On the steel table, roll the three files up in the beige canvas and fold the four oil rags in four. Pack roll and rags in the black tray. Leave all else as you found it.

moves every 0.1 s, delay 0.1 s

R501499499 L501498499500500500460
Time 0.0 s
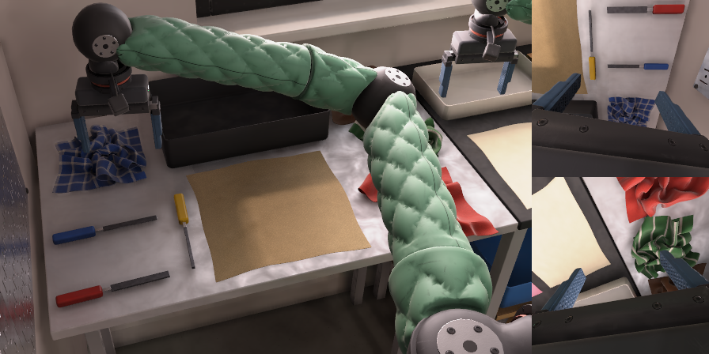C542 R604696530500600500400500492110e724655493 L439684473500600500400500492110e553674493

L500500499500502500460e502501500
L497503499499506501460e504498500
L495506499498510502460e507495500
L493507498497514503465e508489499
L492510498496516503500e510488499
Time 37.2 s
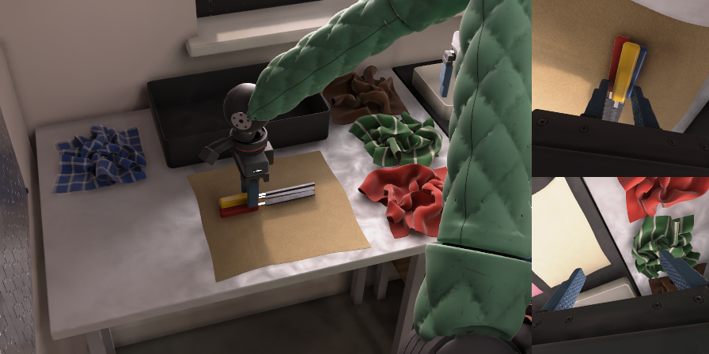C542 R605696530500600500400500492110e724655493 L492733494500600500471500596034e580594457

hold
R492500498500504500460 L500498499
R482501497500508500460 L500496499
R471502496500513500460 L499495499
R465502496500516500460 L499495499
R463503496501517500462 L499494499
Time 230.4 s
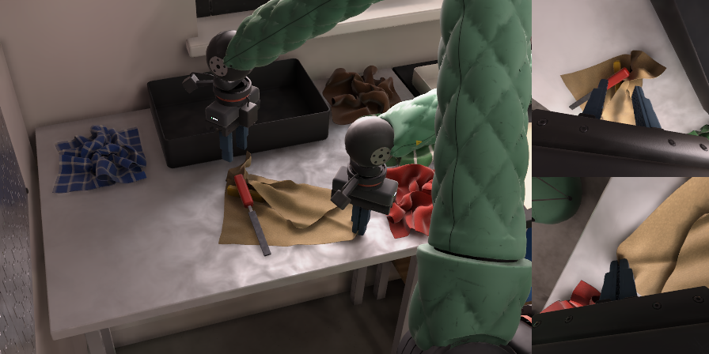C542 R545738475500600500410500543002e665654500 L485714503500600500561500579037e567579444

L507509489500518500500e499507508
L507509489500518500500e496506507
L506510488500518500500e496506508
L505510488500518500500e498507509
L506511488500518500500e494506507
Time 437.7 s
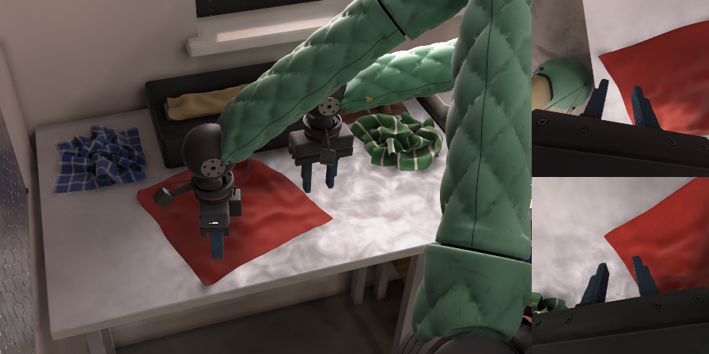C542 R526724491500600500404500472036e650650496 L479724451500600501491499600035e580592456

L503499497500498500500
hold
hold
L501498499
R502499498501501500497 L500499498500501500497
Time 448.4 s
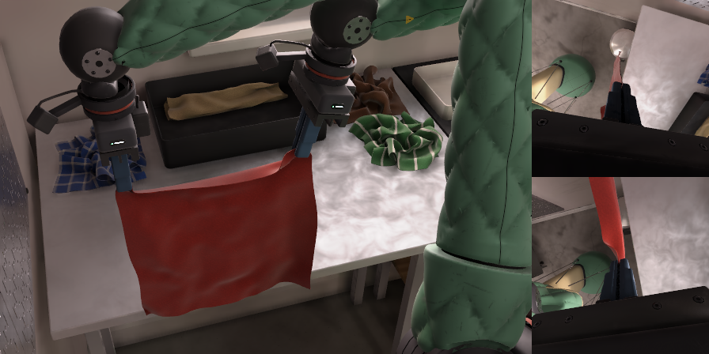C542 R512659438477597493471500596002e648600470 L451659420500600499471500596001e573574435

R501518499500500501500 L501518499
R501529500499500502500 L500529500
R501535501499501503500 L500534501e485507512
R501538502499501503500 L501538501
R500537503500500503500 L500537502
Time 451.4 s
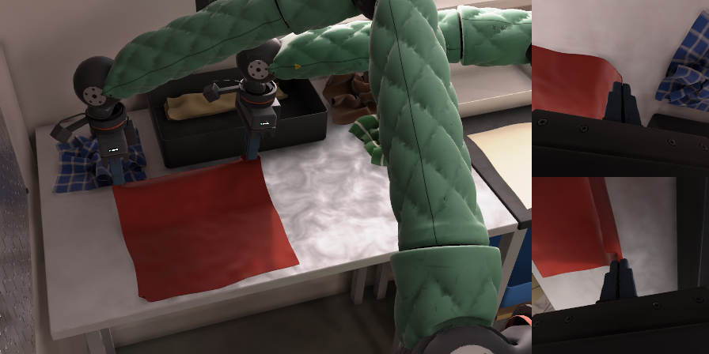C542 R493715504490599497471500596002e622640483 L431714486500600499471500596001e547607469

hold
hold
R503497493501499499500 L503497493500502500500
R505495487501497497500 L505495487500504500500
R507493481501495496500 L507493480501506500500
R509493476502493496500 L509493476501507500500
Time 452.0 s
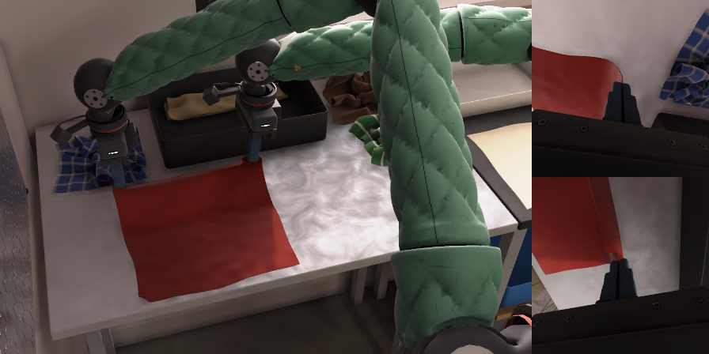C542 R494714500494600498467500595002e622638482 L432714481500600500476500597001e547604467

R510493475502492497500 L509494474501508500500
R509495476502491497500 L509495475501509500500e495490491
R509499476503491498500 L509498475502510500500e492486488
R509502475504490500500 L509501476504510500500
R509504476505489502500 L509504476505510500500
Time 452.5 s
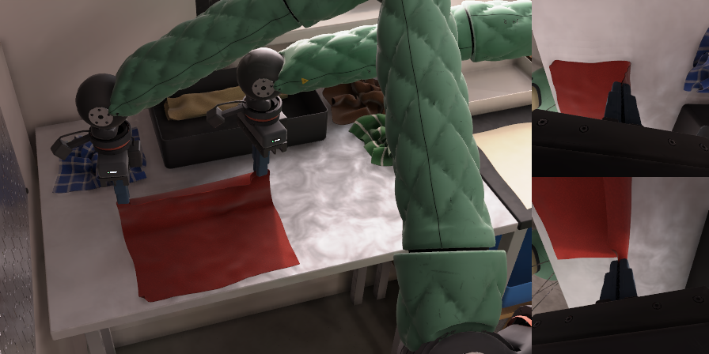C542 R498713487497600503452496588002e624632481 L436713468500600504493496600001e547594459

R509506477506489502500e504497500 L508506477506511500500
R508508479506489503500e504497500 L508508477507512500500
R507509480505489504500e505499502 L508509478508512499500
R507511480505488505500 L508510478508511499500
R508512479506488505500 L508511479507511499500
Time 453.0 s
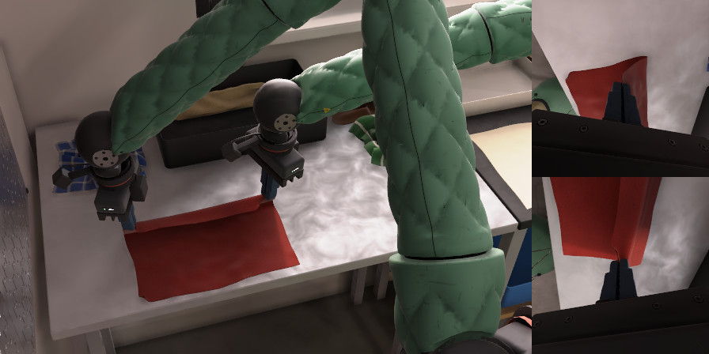C542 R502718476489599512436484575002e629627480 L440718456503599517514483598001e536582444

R508513479506489506500 L508513480507511499500
R507512481505490506500 L507513481508510499500
R507513481504490506500 L507513481508510498500
R507515481504490506500 L507514481507510498500
R507516482505490506500 L507515481507510498500
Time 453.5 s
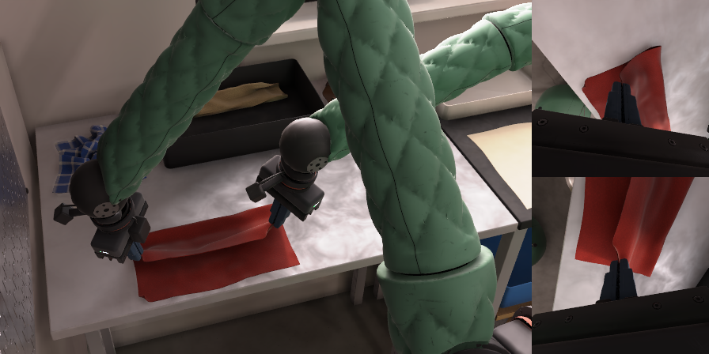C542 R505726466476595518425470559002e633626482 L443727446511595529531470590001e517574427

R507515482505490506500 L506514482507509497500
R506513483504492505500 L506513484506508497500e460505474
R506511486503493505500 L506511486506507498500e465506478
R505508490502494504500 L505508489505506499500e476508491
R504505493502496503500e498504501 L503504493503504499500e486510504
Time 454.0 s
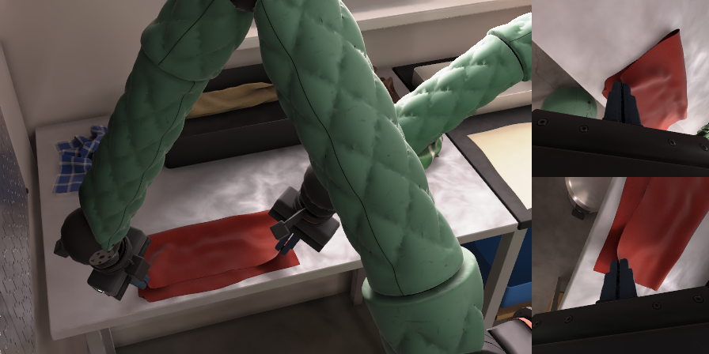C542 R508734458465591520421459545002e635626482 L446734438519591537542458581001e500574412

Re496503500 L502501497
hold
R501498498 L501499498
hold
hold
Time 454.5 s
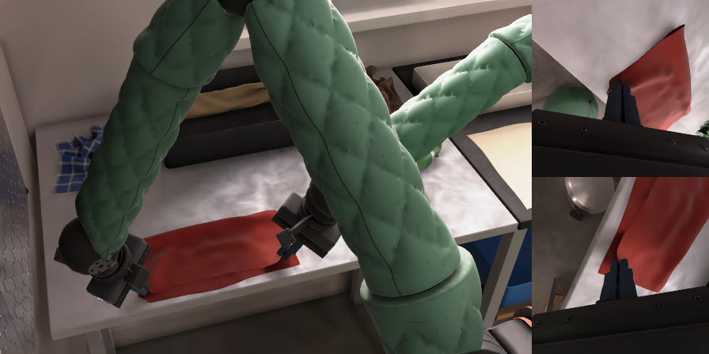C542 R508734457463591521420458544002e634626482 L446735438520590537543457580001e499575412

hold
R502500497501500501500 L502499495501500500500e494507507
R503501493501500502500 L503500491503500499500e492508506
R503501491502500503500 L504501489503500498500e490509506
R503500492502500503500 L503501490503500498500e490509506
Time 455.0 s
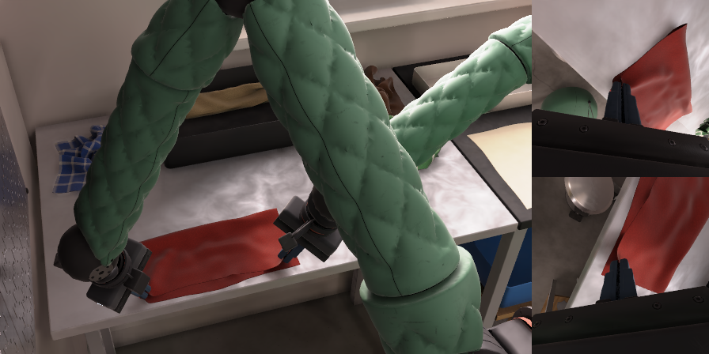C542 R508735455461589522422455543002e634625481 L447736435522589540542455578001e498576413

R502499495501500502500 L502499494e493507506
R502499498 Le495506506
hold
hold
hold
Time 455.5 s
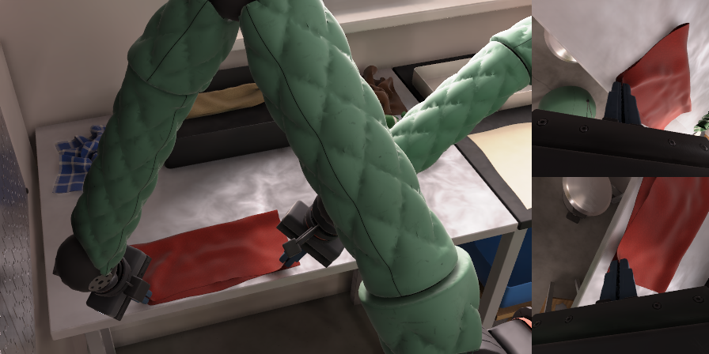C542 R509735454460589523422454543002e634625481 L447736434523588541542453578001e497576413

hold
R501499499500499501520 L501499499501500500521
hold
R501499499500500500500 L501498499
R501498499
hold
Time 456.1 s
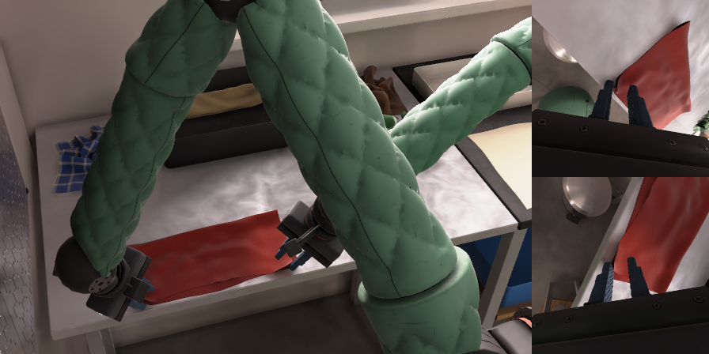C542 R509736454459589522422454542022e634625482 L447736434523588542542452577022e497576412

hold
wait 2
R503493498 L500493497
R506487497 L498487494
R510481496 L498480492499500501500
R513478496500500499500 L499477492498500501500
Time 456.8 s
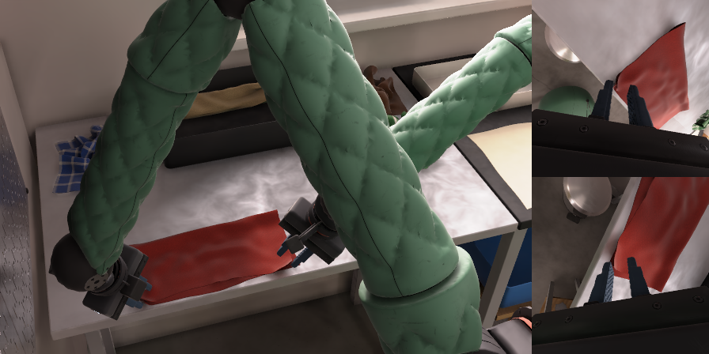C542 R511731453459589522422454542022e637622481 L446732432522588541542453578022e500574412

R515478500499500497500e512491499 L502476497496500502500
R516480506498500496500e515493501 L505478503495500503500
R517482510497500494500e516498504 L507481507494500503500
R518484513496500493500e517502507 L508484508494500503500
R518486514496500493500e516504507 L508486508494501503500
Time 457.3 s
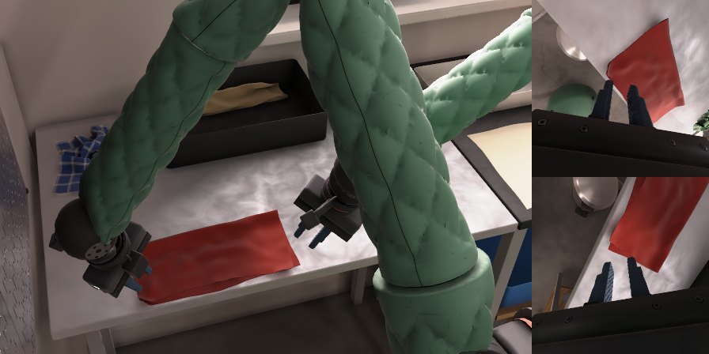C542 R519721457467593518419462544022e647617482 L448721434518593533544462582022e518571420

R518486513496500494500 L507487507494501504500
R516486511497500494500 L507487506494500503500
R514488510498500495500 L507488506495500503500
R510491507498500496500 L505491504497500502500
R508493504498500497500 L503494502498500501500
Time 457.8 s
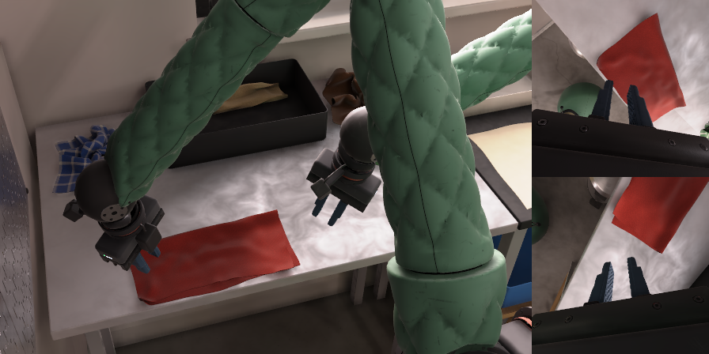C542 R527716463476596513415473546022e655618484 L451716437513596524546473584022e532572429

hold
R502498500 L501498500
hold
L502498499
hold
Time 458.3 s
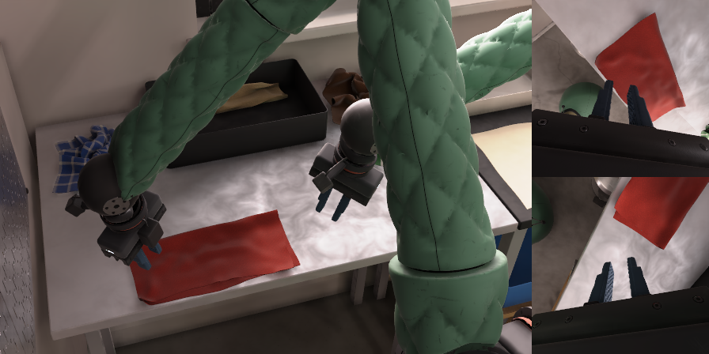C542 R528715464478597512415474546022e656618484 L452715438513596523546474585022e534572430

hold
hold
L501498499
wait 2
R504497503500500499528 L509498503498503502522
R506496507499500497500 L516499509497506503500
R510494511498500496500 L524500515495509504500
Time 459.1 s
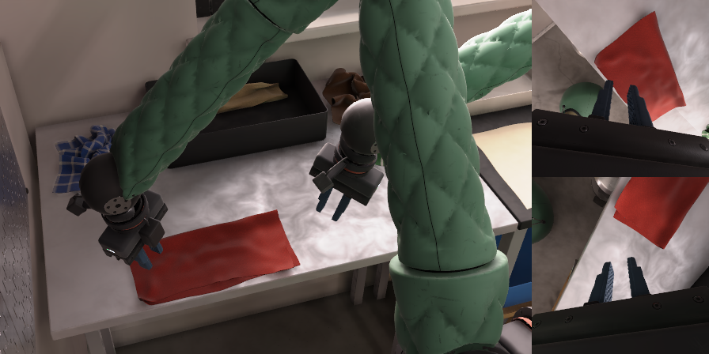C542 R528715465479597512415476546032e656618484 L454715439512597521549476584022e539572432

R511494513497500495500 L529501518494512505500
R512493514497500495500 L532501519494513505500
R512493514497500494500 L531500519494513505500
R513492516497501494500 L531501518494513505500
R514492519497500493500e505506504 L531502518494513505500e540513516
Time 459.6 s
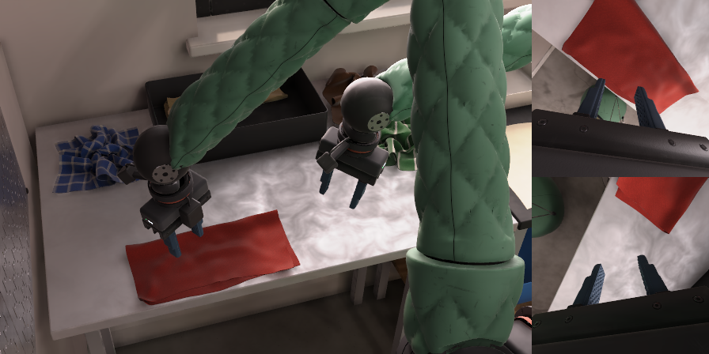C542 R534712473488599506413487547050e660621486 L469716449506599508568490573044e561577441

R518491524497500493500 L531503518495514504500e537513514
R521491527497500493500 L531505518496514504500e534514514
R522492530497500495500 L531509518496513502500e524510509
R522492530498500497500 L532512518497514501500e509501500
R517494523 L530514516498514500500e503500499
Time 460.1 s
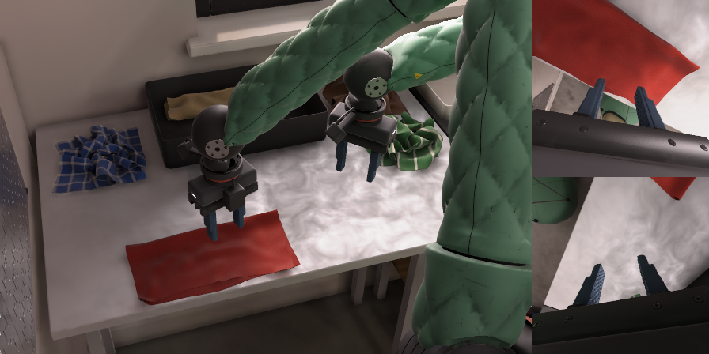C542 R544708487499600500412499548050e668622488 L485721459500600498584501554044e577579442

R512494517 L530515515498514500500e501501501
R511496515 L530516515498514500500e498502502
R513496517 L529516515498513499500e497503505
R516496519 L525518511499509499500
R518497519 L519519507500505500500
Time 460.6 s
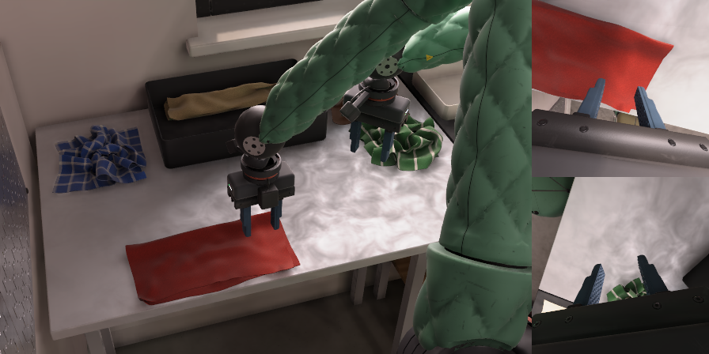C542 R551706498500600500412499548050e675623489 L501730468500600494595502531044e578579441

R516498516 L512516504e504516519
R511499511 L507511501e508517519
R506499504500500499500 L504505499
hold
hold
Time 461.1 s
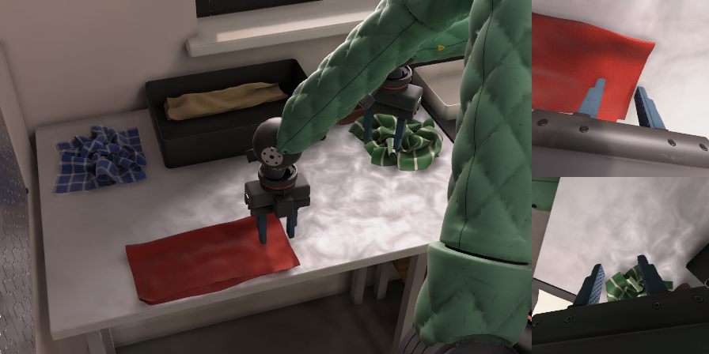C542 R557706504500600500412500548050e679624490 L505737469499600494596502529044e579582445

hold
L502502500
L503505501e502513514
L502504501e503513513
hold
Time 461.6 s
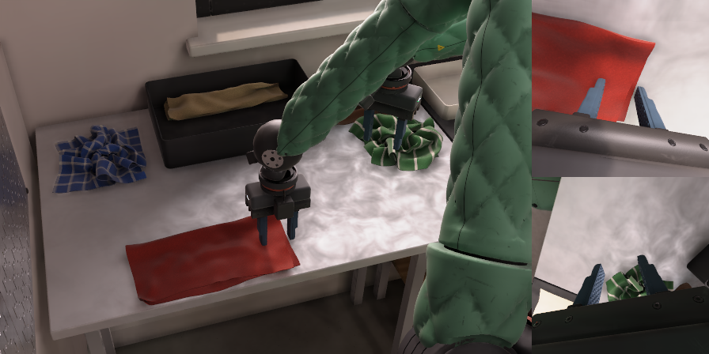C542 R557706504500600500412500548050e679624490 L505738470500600495596502529044e580584447

hold
hold
hold
L501499499
hold
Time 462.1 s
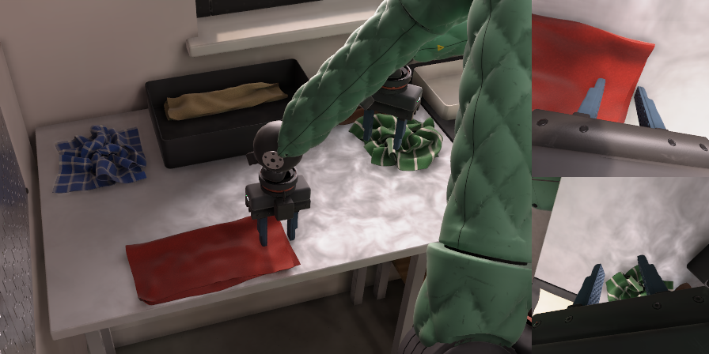C542 R557706504500600500412500548050e679624490 L505739470499600495596502529044e580584447

L500500499
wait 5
L501500499
L501501499
hold
L501501499500500499500
hold
hold
